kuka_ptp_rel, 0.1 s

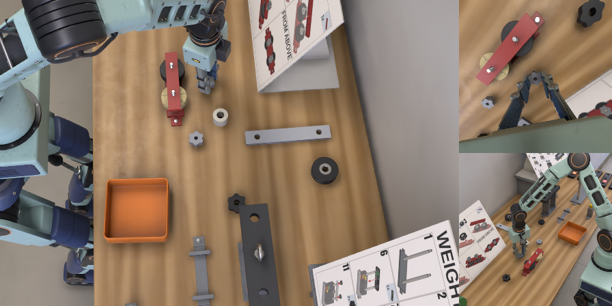R joints 26 38 49 116 -42 45 -101, 455 104 30, 1 0 -100, 49 87 1, 29. Torso joints 375. Base. Camera 426 -569 1183, 5 39 -92, 100 -10 1

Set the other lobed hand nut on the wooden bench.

GRIP(42.9)
